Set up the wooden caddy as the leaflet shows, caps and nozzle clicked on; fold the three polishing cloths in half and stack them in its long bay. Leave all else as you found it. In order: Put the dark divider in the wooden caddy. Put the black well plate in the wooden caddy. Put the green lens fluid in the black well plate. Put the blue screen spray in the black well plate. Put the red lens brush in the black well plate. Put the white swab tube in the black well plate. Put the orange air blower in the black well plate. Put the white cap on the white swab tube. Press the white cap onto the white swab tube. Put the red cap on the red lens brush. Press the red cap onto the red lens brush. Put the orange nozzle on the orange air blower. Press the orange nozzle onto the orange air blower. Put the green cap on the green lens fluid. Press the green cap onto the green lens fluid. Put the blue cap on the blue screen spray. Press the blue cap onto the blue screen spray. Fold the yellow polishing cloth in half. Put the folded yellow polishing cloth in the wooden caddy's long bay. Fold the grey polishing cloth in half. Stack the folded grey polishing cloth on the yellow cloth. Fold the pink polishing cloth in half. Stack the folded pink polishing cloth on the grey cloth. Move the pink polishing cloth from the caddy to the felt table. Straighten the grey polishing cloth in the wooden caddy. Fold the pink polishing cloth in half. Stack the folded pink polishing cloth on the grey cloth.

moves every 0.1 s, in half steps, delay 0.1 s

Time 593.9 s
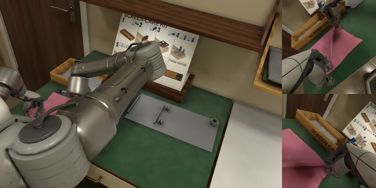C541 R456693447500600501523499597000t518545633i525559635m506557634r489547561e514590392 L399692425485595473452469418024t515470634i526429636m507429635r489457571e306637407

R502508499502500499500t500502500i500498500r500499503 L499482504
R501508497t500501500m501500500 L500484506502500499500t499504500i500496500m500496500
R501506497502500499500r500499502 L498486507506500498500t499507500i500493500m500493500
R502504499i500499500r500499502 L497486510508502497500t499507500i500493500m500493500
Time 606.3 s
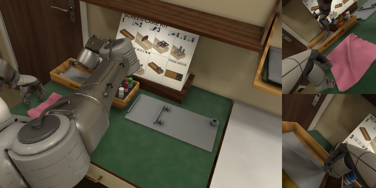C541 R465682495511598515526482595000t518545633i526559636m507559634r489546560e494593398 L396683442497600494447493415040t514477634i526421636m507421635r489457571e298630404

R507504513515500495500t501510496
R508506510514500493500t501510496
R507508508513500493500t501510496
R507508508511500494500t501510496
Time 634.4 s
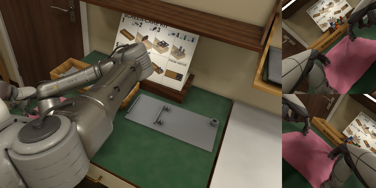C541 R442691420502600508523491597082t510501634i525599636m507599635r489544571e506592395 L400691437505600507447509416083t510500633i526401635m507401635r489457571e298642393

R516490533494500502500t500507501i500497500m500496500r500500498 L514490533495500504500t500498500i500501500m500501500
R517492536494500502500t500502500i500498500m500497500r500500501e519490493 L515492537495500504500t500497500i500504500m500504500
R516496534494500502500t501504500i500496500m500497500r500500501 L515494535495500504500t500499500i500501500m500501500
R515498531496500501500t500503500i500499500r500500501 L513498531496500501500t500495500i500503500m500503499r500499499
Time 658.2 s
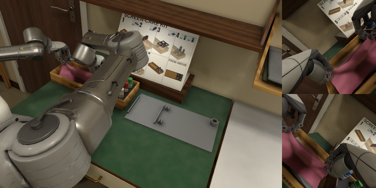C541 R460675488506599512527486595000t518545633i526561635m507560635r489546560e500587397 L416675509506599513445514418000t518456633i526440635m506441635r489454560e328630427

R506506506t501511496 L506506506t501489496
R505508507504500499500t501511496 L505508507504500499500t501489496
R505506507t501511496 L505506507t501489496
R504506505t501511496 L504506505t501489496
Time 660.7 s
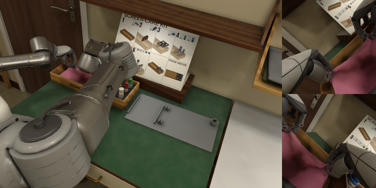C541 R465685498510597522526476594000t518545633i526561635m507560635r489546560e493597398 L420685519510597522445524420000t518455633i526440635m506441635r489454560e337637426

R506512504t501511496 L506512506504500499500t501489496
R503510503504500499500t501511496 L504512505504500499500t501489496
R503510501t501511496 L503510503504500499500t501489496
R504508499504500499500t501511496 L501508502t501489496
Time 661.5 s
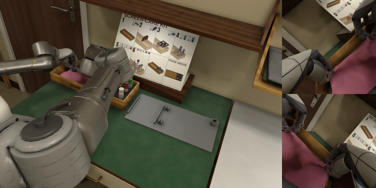C541 R466689500512596525526473593000t518545633i526561635m507560635r489546560e490601398 L421689521512596525446527421000t518455633i526440635m506441635r489454560e340640425

Rt501511496 Lt501489496
Rt501511496 L501496497t501489496
Rt501510497i499494498m500495498 Lt501490497m500504498
R501498496t500504499i499496499m500498499r500499504 L501498496t500496499i499503499m500501499r500501504
Rt499496501i500501500m500502500r500499506 L498498494t499504500i500498499m501497500r500503507
R500498494t498490501i500504500m500506500r500497508 L498498494t498509501i500494500m501494501r500502507
R499498492t499493501i500502500m500503500r500498507 L500498494t499507501i500497500m501496501r500501506
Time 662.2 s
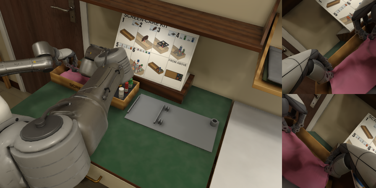C541 R466689500512596525526473593000t518544634i526561635m507560635r489545564e490601398 L421689521512596525446527421000t518456633i525440635m506440635r489455564e340640425

R499498492t499493500i500504500m500505500r500499505 L500498494t499507501i500495501m500495501r500500505
Rt500498500i500501500m500501500 L500496494m500498500r500500503
R500496494t499495500i500505500m500504500 L500496494t499506500i500494500m500495500
R499494492t499494500i500506500m500506500 L500494494t499506500i500494500m500494500
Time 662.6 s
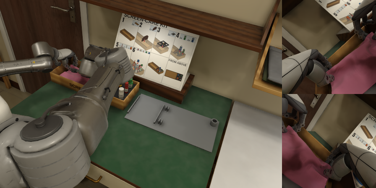C541 R466690499512596525526473593014t516536634i526565635m507566635r489544571e491600398 L421689520512596525446527421015t516465634i526434636m507434636r489456571e339641424

R500492494 L501492496
R501488496i500503500 L501488496
R501484496 L501484496
R500478494498500501500 L499478496
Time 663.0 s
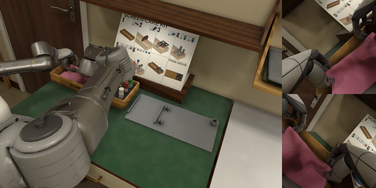C541 R465688498512596525525473593025t515530634i526571635m507572635r489544571e492599398 L421688519512596525446527421025t515470634i526428636m507429636r489456571e338640424

R499472492 L499472496498500501500
R500468494496500501500 L498468494496500501500
R499468492495500504500 L500466494494500502500e495472517
R500468494 L500468494e497474516
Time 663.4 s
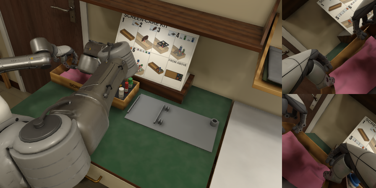C541 R465683498511597523526475593026t515530634i526571635m507572635r489544571e494594398 L420682519511597523446526420026t515470634i526428636m507428636r489456571e336636426

R500472494 L500472494e497480510
R497478492 L499480492
L500488494
L501494497
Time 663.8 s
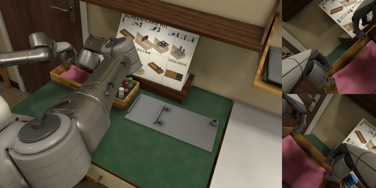C541 R465678497510597522526476594026t515530634i526571635m507572635r489544571e496591398 L420678518511597522445524420026t515470634i526428636m507428636r489456571e334633427

hold
hold
R498502494498500501500 L499502492498500501500
R494506489496500501500 L500506487496500501500
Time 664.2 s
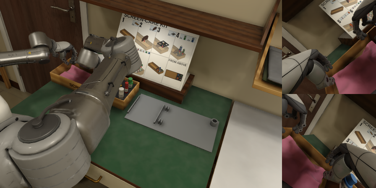C541 R465678497510597522526476594026t515530634i526571635m507572635r489544571e496591398 L420678518511597522445524420026t515470634i526428636m507428636r489456571e334633427

R491510486494500502500 L498510484495500504500
R489514487492500503500 L500512481493500505500
R488516485493500505500 L499516479492500503500
R486516484493500505500 L499516479492500503500
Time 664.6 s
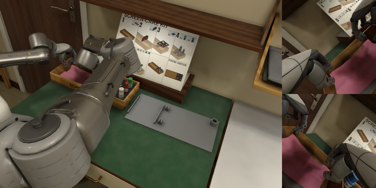C541 R462681495508598517526481595026t515530634i526571635m507572635r489544571e495593398 L420681515508598518445519419026t515470634i526428636m507428636r489456571e334634427

R488516485493500505500 L499516479493500505500
R491516486492500503500 L500516481493500505500
R493518487494500502500 L499518485492500503500
R494518489496500501500 L498518488
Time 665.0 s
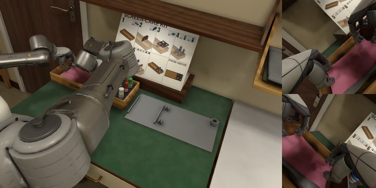C541 R460685492506599512527487595026t515530634i526571635m507572635r489544571e494596398 L419685511506599513445514418026t515470634i526428636m507428636r489456571e334634427

R497514492497500503500 L499514490496500501500
R499510492 L499512492
R500508494498500501500 L501508496499500503500
R500506494 L501506496
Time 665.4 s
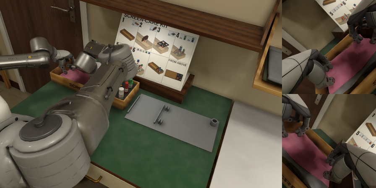C541 R459689491504599510527489596026t515530634i526571635m507572635r489544571e493598398 L419688510505599510444511418026t515470634i526428636m507428636r489456571e334635426

R501506496 L499506496
R501508496 L499508496
R501506496 L501506497
R501504496 L501504497
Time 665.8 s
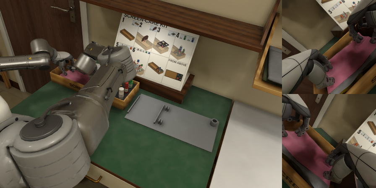C541 R459691491505599509527490596026t515530634i526571635m507572635r489544571e492600398 L418690509505599510444511418026t515470634i526428636m507428636r489456571e334636426

hold
R500498494 L501498496
R499496492 L500496494
R499498490 L499498490
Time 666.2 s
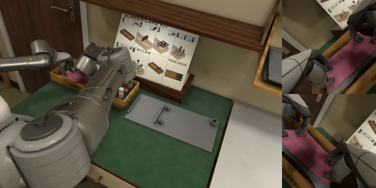C541 R459691490505599510527490596026t515530634i526571635m507572635r489544571e493600398 L418691509505599510444511418026t515470634i526428636m507428636r489456571e334636426

R499498490 L499498490
R499498490 L497496491
R496496489 L497496491
R496498489 L497498491
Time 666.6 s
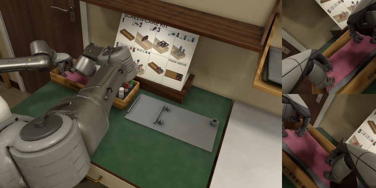C541 R458691489505599510527489596025t515530634i526571635m507572635r489544571e493599398 L418691508505599510444511418026t515470634i526428636m507428636r489456571e333636425

R499498490 L499498490
R499498492
L499498496
hold
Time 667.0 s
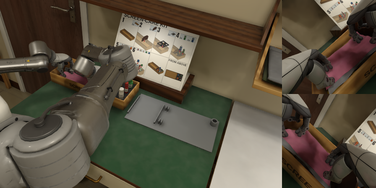C541 R457691488505599510527489596025t515530634i526571635m507572635r489544571e494598398 L417691507505599510444511418026t515470634i526428636m507428636r489456571e332637424

hold
hold
L501498497496500501500
L501500497494500502500
L501498497494500502500
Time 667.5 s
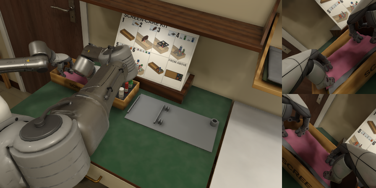C541 R457691488505599510527490596026t515530634i526571635m507572635r489544571e494598398 L417691507504600508444509417026t515470634i526428636m507428636r489456571e333636425

L501498497494500502500
R501498496 L501498496497500503500
R500498494 L500498494
R499498492 L499498490
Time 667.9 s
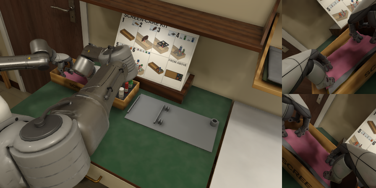C541 R457691488505599510527490596025t515530634i526571635m507572635r489544571e494598398 L417692506502600505444506417026t515470634i526428636m507428636r489456571e333635426

R499496492 L497498491
R499496492 L497498491
L499496490
R500498494 L499496492
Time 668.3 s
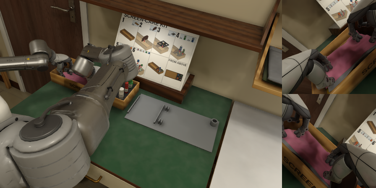C541 R457691487505599510527489596025t515530634i526571635m507572635r489544571e494598398 L416692505502600505444506417026t515470634i526428636m507428636r489456571e332635425

R500498494 L500498494
hold
L501498496
hold
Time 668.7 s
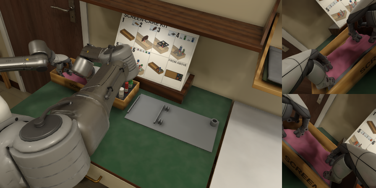C541 R457691486505599510527490596025t515530634i526571635m507572635r489544571e494598398 L416692504502600505444506417026t515470634i526428636m507428636r489456571e331636425

hold
R501494496 L501494497
R501492497 L501490497
R501488497 L501486497
R501484497 L499484498
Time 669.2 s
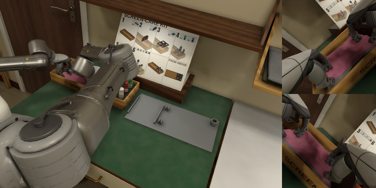C541 R457690486505599510527490596026t515530634i526571635m507572635r489544571e494597398 L416690504502600505444506417026t515470634i526428636m507428636r489456571e331635425

R501480497 L500480500
R501476497 L503474501
R502470499498500501500 L503468501
R502464499 L501462502
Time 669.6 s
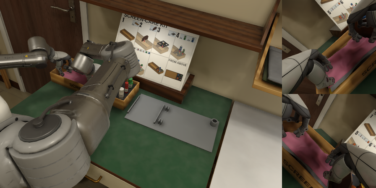C541 R457686487505599509527490596026t515530634i526571635m507572635r489544571e496594398 L416686505502600505444506417026t515470634i526428636m507428636r489456571e331633426

R504460499499500503500 L499458504
R504458499 L499458504e500472517
R504458501496500501500 L501456504
R504458501 L499456504
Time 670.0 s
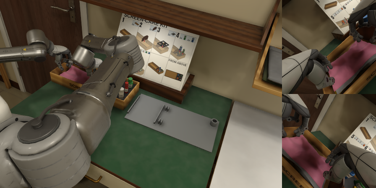C541 R458678487504600508527492596026t515530634i526571635m507572635r489544571e498589398 L416677506502600505444506417026t515470634i526428636m507428636r489456571e329628429

R503460501 L501460504
R501466497498500501500 L501464502
R501476497 L500474500
R502482499 L500480500
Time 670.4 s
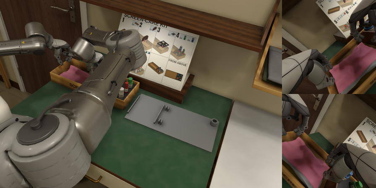C541 R458671488503600506527493596026t515530634i526571635m507572635r489544571e499585398 L416670507502600505444506417026t515470634i526428636m507428636r489456571e329624430

R501490497
hold
L501498497
hold
Rt500498500i500502500m500501500 L501498497t500501500i500499500m500499500
R501506497m500502500 L501506497t500502500i500498500m500498500
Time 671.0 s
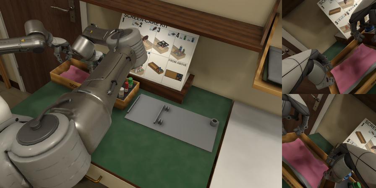C541 R458670488503600506527493596026t515530634i526572635m507572635r489544571e500584398 L416669507502600505444506417026t515470634i526428636m507428636r489456571e329624430

R501516497 L503516497
R501528496499500503500t500499500 L503528497
R501536496 L505536496
R501542496 L505542496500500500500
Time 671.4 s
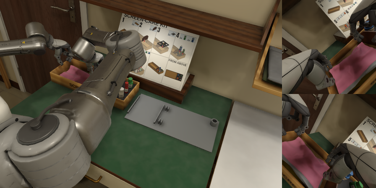C541 R458674488502600506527494596029t515528634i526573635m507574635r489544571e499588398 L416674507502600505444505417029t515472634i526426636m507426636r489456571e330627430

R499542496 L505542496
R501540497500500500500 L504542494
R501540496 L503538497
R501528496 L505530496
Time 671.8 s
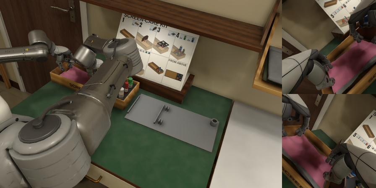C541 R458684488502600505527495596029t515528634i526573635m507574635r489544571e496595398 L417683507502600505444505417029t515472634i526426636m507426636r489456571e332631428

R501518496500500500500 L503520497
R501516497 L501516497
R501518497 L501518497
R501516496 L501516497
